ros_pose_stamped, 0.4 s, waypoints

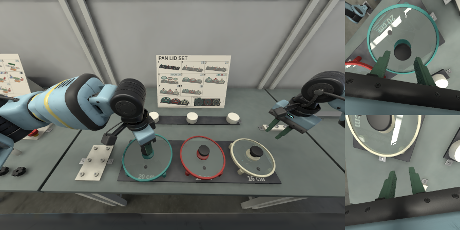R 448 -405 118, 0 0 -100, 88 47 0, 28. L 392 98 122, 0 0 -100, 82 58 0, 52. Base. Head 0 46. Camera 179 0 495, 70 0 -72, 0 -100 0
right_pose: {position: {x: 0.4478, y: -0.4055, z: 0.1181}, orientation: {x: -0.517, y: -0.856, z: -0.001, w: 0.002}}
right_gripper: {position: 0.0281}
left_pose: {position: {x: 0.3921, y: 0.0981, z: 0.1225}, orientation: {x: -0.459, y: -0.888, z: 0.001, w: 0.002}}
left_gripper: {position: 0.0520}
base: {forward: 0.0000, left: 0.0000, turn_left: 0.000}
head: {pan: -0.001, tilt: 0.802}

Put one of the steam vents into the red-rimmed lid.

right_pose: {position: {x: 0.5405, y: -0.5281, z: 0.0795}, orientation: {x: -0.375, y: -0.927, z: 0.000, w: 0.001}}
left_pose: {position: {x: 0.3924, y: 0.0982, z: 0.1221}, orientation: {x: -0.459, y: -0.888, z: 0.001, w: 0.002}}
base: {forward: -0.0001, left: 0.0000, turn_left: 0.000}
